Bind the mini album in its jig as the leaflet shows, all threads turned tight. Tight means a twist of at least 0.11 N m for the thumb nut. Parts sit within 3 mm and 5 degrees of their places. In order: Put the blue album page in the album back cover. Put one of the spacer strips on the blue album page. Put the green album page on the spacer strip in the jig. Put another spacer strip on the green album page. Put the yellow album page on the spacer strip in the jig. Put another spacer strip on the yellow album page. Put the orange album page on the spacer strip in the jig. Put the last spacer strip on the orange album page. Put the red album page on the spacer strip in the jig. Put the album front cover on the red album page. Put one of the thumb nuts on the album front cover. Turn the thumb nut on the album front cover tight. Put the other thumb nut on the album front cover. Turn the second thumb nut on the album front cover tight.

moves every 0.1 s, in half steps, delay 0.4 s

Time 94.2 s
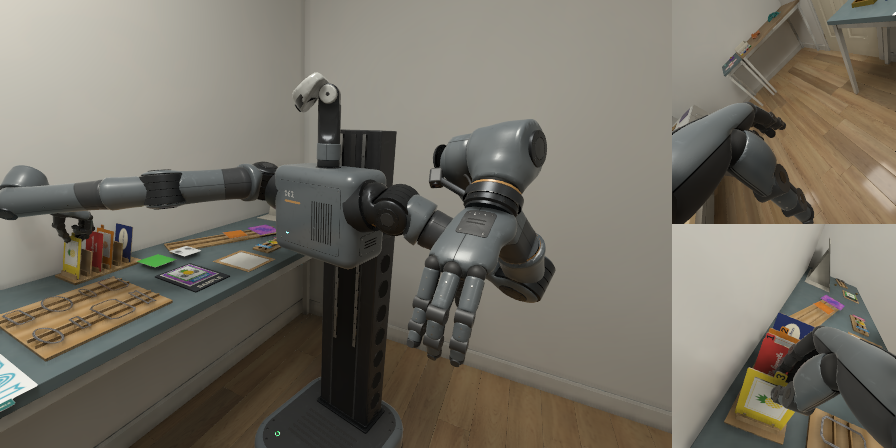C516 R308583486475596515551499586011t517533623i525560625m506560625r487540567e396539451 L536554338500600500562501579096t517513622i529394623m506393625r482393621e597567404

Rt500504500e498478502
Rt501511496i500494497m500495497r500500499e498478502
Rt503526488i499488494m500489493r500500497e498480502
Rt506537478i499481489m500483488e498480502
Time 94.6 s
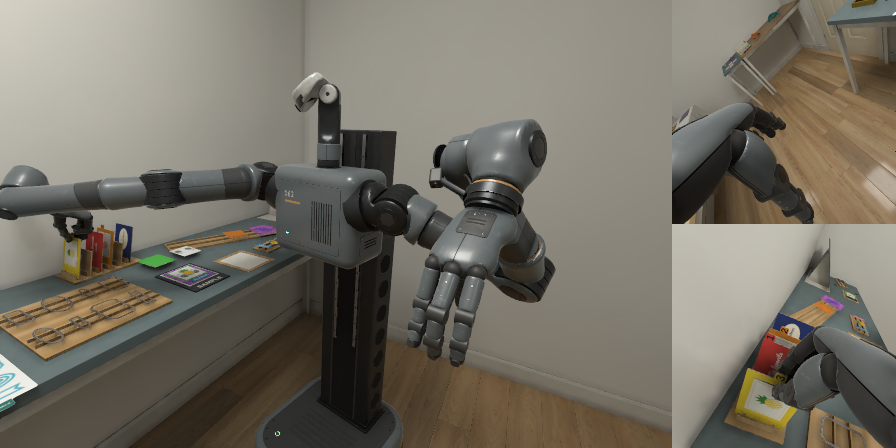C516 R308583486475596515551499586001t517538624i524555625m506555625r487540567e396539451 L536554338500600500562501579096t517513622i529394623m506393625r482393621e597567404

Rr500500497e498480502
Rt506535480i498479490m500481489r500500497e498484502
R506496499i498479490r500500497e505488495 Le500502500
R519488493r500500497e520490481
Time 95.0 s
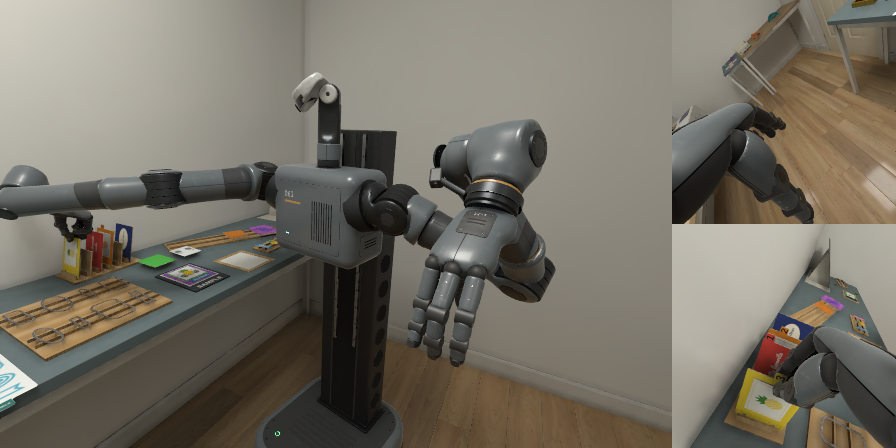C516 R308583486475596515551499586000t517541623i524553625m506553624r487540565e396539451 L536554338500600500562501579096t517513622i529394623m506393625r482393621e597567404

R536478487e534498469
R552468480r500501497e551492458
R565462476e560482455
R575454473e572478453
